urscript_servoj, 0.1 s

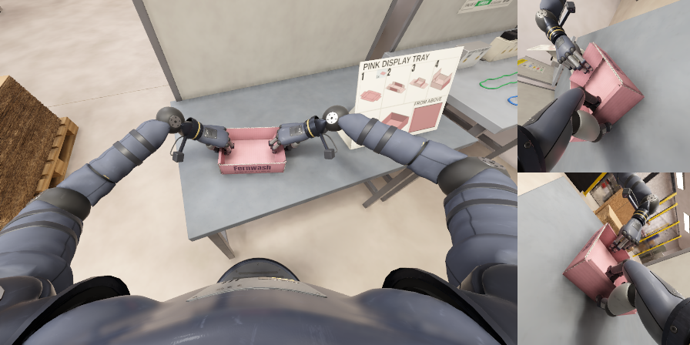R joints 62 43 -75 90 103 -45 -67, 556 -95 34, 27 18 -95, -5 98 17, 18, tips 15 35 123, 24 69 126, 6 67 124, -10 42 59, -21 41 53. L joints 48 39 -54 92 82 -61 -60, 559 122 26, 28 -5 -96, 1 100 -5, 4, tips 15 -35 124, 22 -54 123, 6 -54 123, -10 -44 55, -22 -42 51. Torso joints 654. Base. Camera 117 -1 553, 55 -1 -84, -2 -100 0
servoj([1.0750, 0.7555, -1.3121, 1.5712, 1.7985, -0.7936, -1.1771]) # right
rq_move(206) # right
set_thumb([0.015, 0.035, 0.123]) # right
set_index([0.024, 0.069, 0.126]) # right
set_middle([0.006, 0.067, 0.124]) # right
set_ring([-0.010, 0.042, 0.059]) # right
set_little([-0.021, 0.041, 0.053]) # right
servoj([0.8357, 0.6887, -0.9347, 1.6039, 1.4356, -1.0593, -1.0538]) # left
rq_move(245) # left
set_thumb([0.015, -0.035, 0.124]) # left
set_index([0.022, -0.054, 0.123]) # left
set_middle([0.006, -0.054, 0.123]) # left
set_ring([-0.010, -0.044, 0.055]) # left
set_little([-0.022, -0.042, 0.051]) # left
set_torso([0.654])
set_base([0.000, 0.000, 0.0000])

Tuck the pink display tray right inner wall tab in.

servoj([1.0599, 0.7456, -1.3140, 1.5453, 1.8012, -0.7912, -1.1930]) # right
rq_move(247) # right
set_thumb([0.019, 0.053, 0.116]) # right
set_index([0.022, 0.054, 0.122]) # right
set_middle([0.006, 0.057, 0.121]) # right
set_ring([-0.010, 0.042, 0.058]) # right
servoj([0.8261, 0.6769, -0.9372, 1.5700, 1.4524, -1.0581, -1.0751]) # left
rq_move(254) # left
set_thumb([0.019, -0.066, 0.110]) # left
set_index([0.022, -0.046, 0.120]) # left
set_middle([0.005, -0.045, 0.119]) # left
set_ring([-0.010, -0.043, 0.056]) # left
set_torso([0.653])
set_base([0.000, 0.000, 0.0004])
